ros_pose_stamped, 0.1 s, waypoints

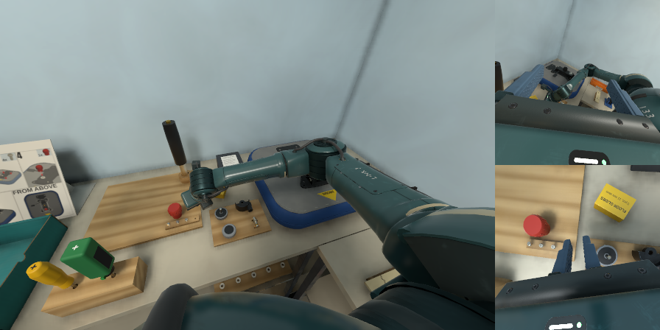R 523 -7 97, 49 11 -87, 25 -97 1, 20. L 376 207 531, 25 -97 -7, -95 -25 15, 110. Base. Head -21 39. Camera 109 -30 569, 73 -27 -63, -35 -94 0
right_pose: {position: {x: 0.5226, y: -0.0072, z: 0.0970}, orientation: {x: -0.958, y: -0.123, z: -0.257, w: 0.026}}
right_gripper: {position: 0.0196}
left_pose: {position: {x: 0.3765, y: 0.2071, z: 0.5310}, orientation: {x: 0.610, y: -0.403, z: 0.504, w: 0.459}}
left_gripper: {position: 0.1100}
base: {forward: 0.0000, left: 0.0000, turn_left: 0.000}
head: {pan: -0.361, tilt: 0.680}

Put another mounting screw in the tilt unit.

right_pose: {position: {x: 0.5167, y: 0.0180, z: 0.0880}, orientation: {x: -0.957, y: -0.134, z: -0.255, w: 0.031}}
left_pose: {position: {x: 0.3766, y: 0.2071, z: 0.5310}, orientation: {x: 0.610, y: -0.403, z: 0.504, w: 0.459}}
base: {forward: 0.0000, left: 0.0003, turn_left: 0.000}
